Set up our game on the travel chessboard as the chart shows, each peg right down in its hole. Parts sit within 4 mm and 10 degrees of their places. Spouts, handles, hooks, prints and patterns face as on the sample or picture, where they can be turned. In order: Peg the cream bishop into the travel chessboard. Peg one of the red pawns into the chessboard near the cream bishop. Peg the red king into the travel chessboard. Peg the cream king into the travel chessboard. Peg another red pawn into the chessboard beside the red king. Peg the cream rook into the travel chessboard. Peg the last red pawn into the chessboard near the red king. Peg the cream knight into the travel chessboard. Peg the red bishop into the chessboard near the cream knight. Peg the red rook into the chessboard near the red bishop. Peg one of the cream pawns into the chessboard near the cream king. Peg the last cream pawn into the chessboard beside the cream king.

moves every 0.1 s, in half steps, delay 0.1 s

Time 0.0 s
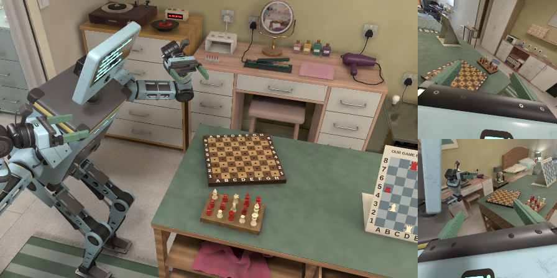C537 R410651462578519560562494422110e333707412 L491659553545515412412490453110e476719638

hold
R500494500 L500494500
R498482501e500484500 L498480501e497476509
R496466501e500468500 L496464501e492458515
R496452501499500498500e496454501 L497450503499500498500e492448513
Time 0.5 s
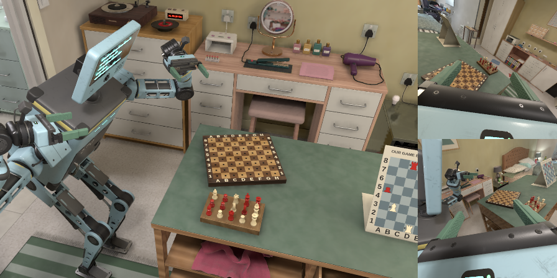C537 R410646462578519560562494422110e332703412 L490655553545515412412490453110e476713640

R499446503e490442503 L500446500e494444508
R500448500e490442503 L500448500e495446506
R502458499e494456502 L500458500e494456506
R500460500e494458502 L500462500e492458507
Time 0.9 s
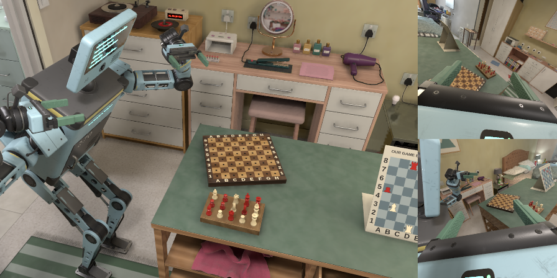C537 R410635463578518560562493422110e330691413 L490643553545514412412491453110e475702641

R502460499e496458501 L502462499e492458509
R504470499e500466500 L502470499e490466509
R504486499501500502500e506484500 L504488499501500502500e488480510
L504500499
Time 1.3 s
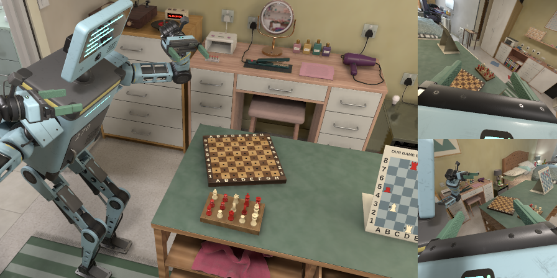C537 R410629462578518560562493422110e330684413 L490637553545514412412491453110e473695642

R502502499
hold
hold
hold
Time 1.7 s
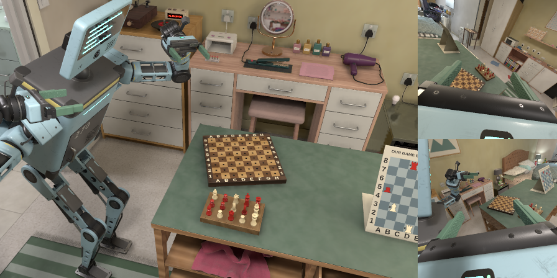C537 R410629462577519560562494422110e331684413 L491638552545515412412490453110e472694643

E492510
E473535
E450565
E435584
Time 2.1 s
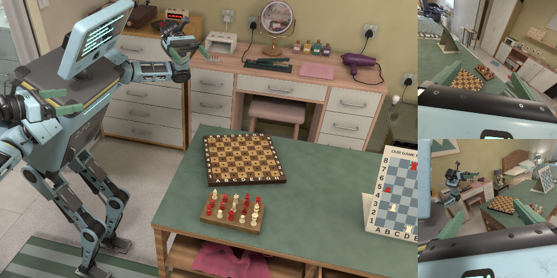C537 R411629462577519560562494422110e331684413 L491638552545515412412490453110e472694643

E437582
E456557
hold
hold
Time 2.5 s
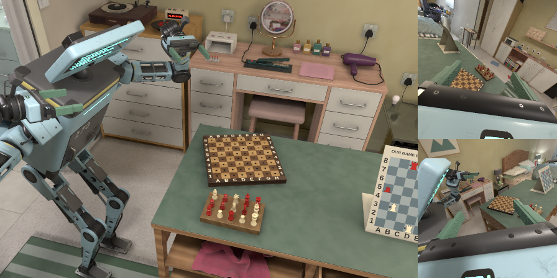C537 R410629462577519560562494422110e331684413 L491638552545515412412490453110e472694643

hold
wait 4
L500502497
L499506488501500502500
L497514472502502506500
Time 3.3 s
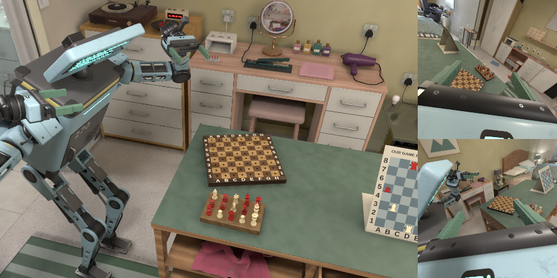C537 R410629462577519560562494422110e331684413 L491638552545515412412490453110e472694642

L494524455504504509500
L491534437507504513500e514494465
L487542423509504513500e516490457
L479548414512504513500e517490445
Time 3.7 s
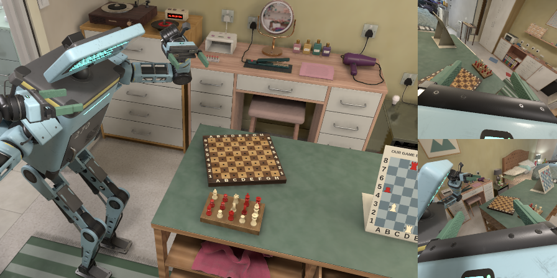C537 R411629462577519560562494422110e330684413 L489644541541522412412485455110e475693634

L469556406512506513500e516488437
L462564399515506514500e515488432
L452568396518504512500e513484426
L445572399520502508500e509480424
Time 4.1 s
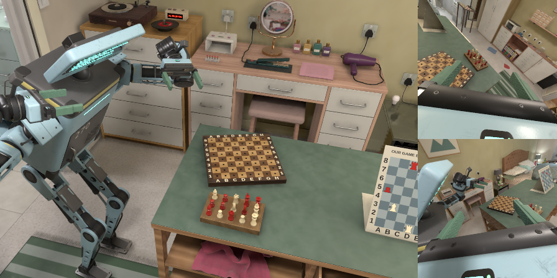C537 R411629462577519560562494422110e330684413 L483655522536534413412481457110e478692623

L439576406521502505500e504480420
L437576412518502502500e500480426
L439576423519502499500e497478431
L440574435518500497500e494478433
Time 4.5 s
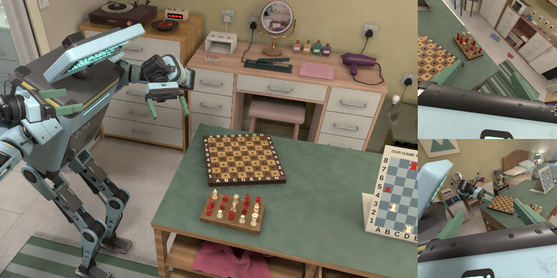C537 R410629462577519560562494422110e331684413 L468674499533549419412486455110e479686602

L446568445515500494500e492478441
L451562456514500492500e491480447
L461554467513498493500e489484451
L470544475510498493500e490486463
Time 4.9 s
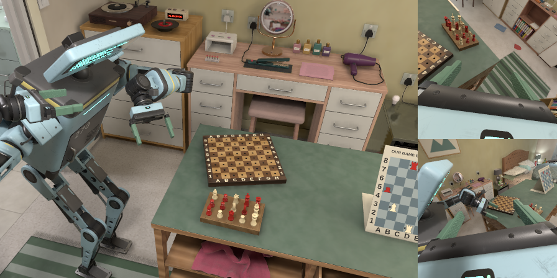C537 R411629462577519560562494422110e330684413 L457689488536556426412495453110e477682590

L478530484505500494500e492488476
L486522491503500498500e496494488
L492512496502500499500
hold
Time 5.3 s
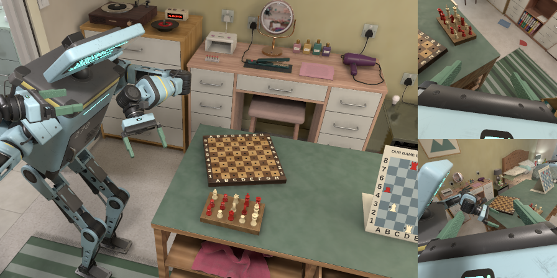C537 R410629462577519560562494422110e331684413 L453695484539558428412500453110e476680586

hold
hold
B501499501
B503496504
B507491508
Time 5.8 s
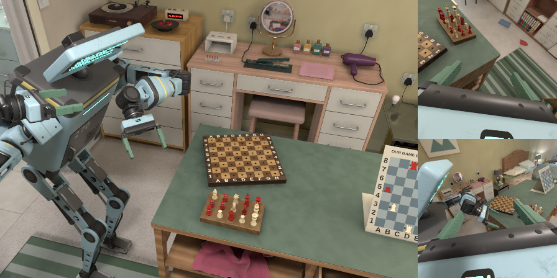C537 R411629462577519561563494422110e332684412 L453695484540557428412501452110e476680586

B512486512
B517481516
B520477521
B523474524
